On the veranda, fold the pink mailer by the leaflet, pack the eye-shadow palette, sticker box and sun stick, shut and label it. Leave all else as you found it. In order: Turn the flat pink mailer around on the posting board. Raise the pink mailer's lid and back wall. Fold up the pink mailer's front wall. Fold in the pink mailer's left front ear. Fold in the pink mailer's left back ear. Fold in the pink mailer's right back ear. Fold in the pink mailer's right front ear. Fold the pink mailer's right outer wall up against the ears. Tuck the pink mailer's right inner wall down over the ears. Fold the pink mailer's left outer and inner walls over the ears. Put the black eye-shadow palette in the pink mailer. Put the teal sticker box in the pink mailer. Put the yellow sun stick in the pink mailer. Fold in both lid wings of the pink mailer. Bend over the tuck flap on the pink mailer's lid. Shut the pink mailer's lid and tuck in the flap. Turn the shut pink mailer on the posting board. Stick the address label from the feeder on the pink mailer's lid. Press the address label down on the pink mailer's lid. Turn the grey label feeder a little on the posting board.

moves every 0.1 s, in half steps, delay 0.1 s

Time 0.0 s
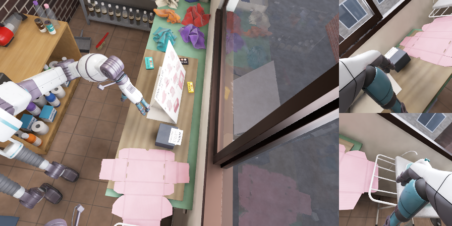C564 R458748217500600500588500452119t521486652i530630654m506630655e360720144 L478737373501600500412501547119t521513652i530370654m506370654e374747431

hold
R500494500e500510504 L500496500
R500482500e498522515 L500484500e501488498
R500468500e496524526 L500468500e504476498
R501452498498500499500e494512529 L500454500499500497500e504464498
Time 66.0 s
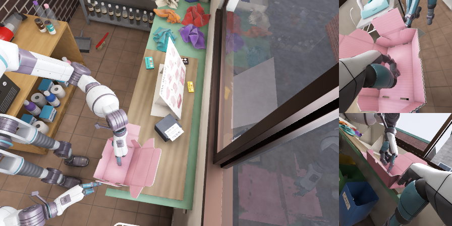C564 R429772267537590523577456547083t521487652i521626654m509554593e281747217 L463772321495599516473483595000t544404617i540364650m507450580e392742421

R496504495506508501500i502508497e484502519
R487510487512520503500i501509497 Li500502501
R483516485517524503500
R484522484519524504500i500507497
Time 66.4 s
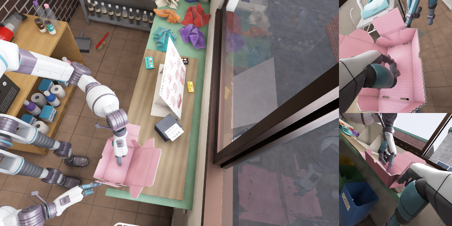C564 R427773266538589525582455536086t521486652i522632652m509554593e275747224 L463772321495599516473484595000t544404617i540364650m507450580e392742421

R487530478519522504500 Li501503501
R485538475518520506500i500502499 L499512502
R469532474511512504500i500502499 L499502502
R452522479t500508502i500498501 L499490502
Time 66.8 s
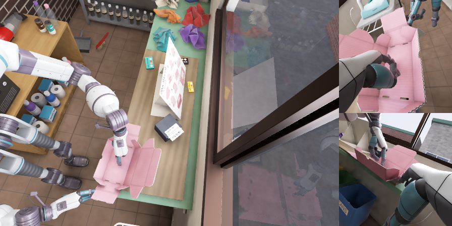C564 R423780262539587531587454519086t521487652i522631652m509554593e267745230 L463772321495599516473483595000t544404617i540363649m507450580e392742421

R462508473499500502500t500511502i499494502e466466471 L497478501
R483500466498496503500t500513501i499491502e492476458 L500470500503500502500i500501500
R501496463498488508500t500512500i500489501e520482435 L502470504493490508500i499498499
R507496465497482512500t500510500i500490501e539480414 L506478510483480513500
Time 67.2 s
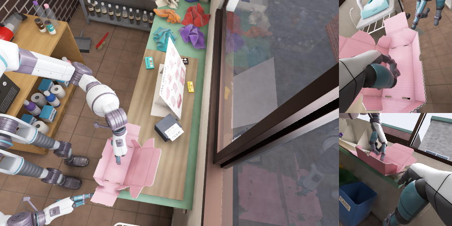C564 R418780256537587531587455521069t522499653i521622655m509554593e263740224 L462767321494598518472481594000t544404617i541366650m507450580e394741420

R514492464497480512500t500510500i500491500 L505480515476476516500
R513492466497478512500t500510500i500490500 L506484517476476516500
R518490466497476510500t500511500i500490500 L504486521476476516500
R520488466496476507500t500510500i500490500 L506486522476474516500
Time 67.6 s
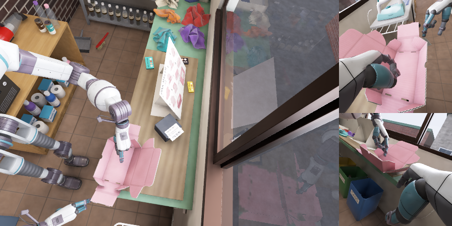C564 R420778249524591534586464537047t522514653i522607655m509554593e275734201 L463762324480598498456493590000t544404617i540364650m507450580e388743423

R523488465497476505500t500508500i500490500 L506490525476474516500
R526486469495476504500t500501500i500490500 L505492526475476515500
R526484471495476501500t500501500i500496500 L506496529475476515500e450516505
R528484472496476500500t500498500 L505498531476476516500e451518501
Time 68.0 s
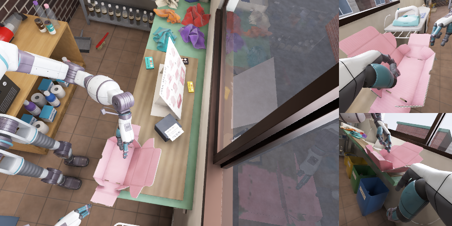C564 R424776242516592534580467550035t522520653i522597655m509554593e284729190 L464760328472594479443501582000t544404617i540364650m507450580e382745425

R530484473497476498500t500504499i500496499m500500499 L505498531476476516500
R529486475496476495500t500501500i500498500m499500500 L507502532476476516500
R528486480494478494500t500501500i500498500m499500500 L508504533475474518500
R528486484494478494500t500505500i500494500m500500499 L508506533475476518500
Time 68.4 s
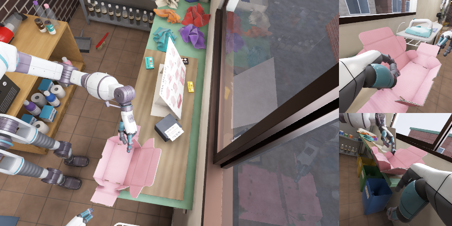C564 R431772237513593534568467566033t521521653i522594655m508554593e298726181 L466759334467583456427507568000t544404617i540364650m507450580e370749425

R527486486494478494500t500501500i500499500m501500500 L508508530475476515500
R527488486493478491500i500501500 L509510528475476515500
R526488487492478490500t500498500m500500501 L507512527476476516500
R524488491492480490500 L508510526476476516500
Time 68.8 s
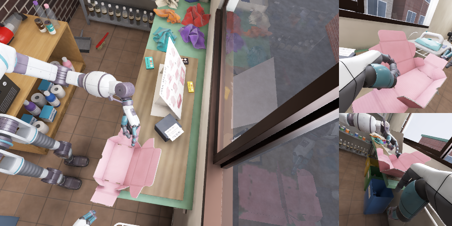C564 R436769234513594531554467577031t521522653i522594655m509554592e307726178 L467760340467570436416509553000t544404617i540364650m507450580e360752424

R525488494493480489500 L509514524475476518500
R524492495493480489500 L509516519475476518500
R523492497491480488500 L510516515476476516500
R520492498491482488500 L510516511476476516500
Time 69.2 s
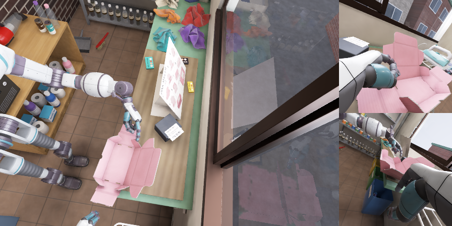C564 R441767232517595528540468586032t521522653i522594655m508554593e315726177 L470762343471553420407505537000t544404617i540364650m507450580e352756419

R519492500491482488500 L511518504475476518500
R518494501491482488500 L510518499478478517500
R519494504489482487500 L506512497487486511500
R516494505489484487500 L503504499495494504500
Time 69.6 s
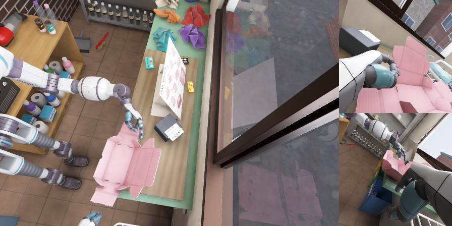C564 R445765232523595524525471592032t521522653i522594655m508554593e321726177 L472765343479538410403499523000t544404617i540364650m507450580e346759412

R510496503493490491500
hold
R500500500
hold
hold
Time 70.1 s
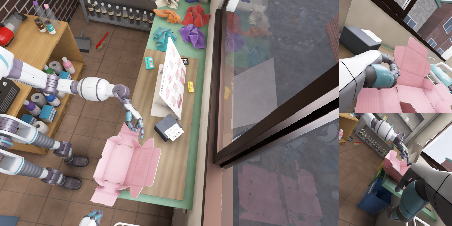C564 R447765233525594522520473594032t522522653i522594655m508554593e322726177 L472765343479538410402499522000t544404617i540364650m507450580e346759412

Lt501510512i499495498m500500506
Lt498547535i496487492m500489533
Lt488598533i492480485m499453556
Lt480615505i492482484m498402544
